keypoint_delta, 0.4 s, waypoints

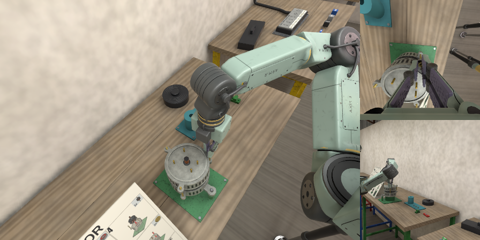R 36 519 287, 0 100 0, 83 0 -56, 7. Base. Camera 700, -8 79 60, 100 10 0

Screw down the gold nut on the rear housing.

R501494500486500488513500510 B500500500
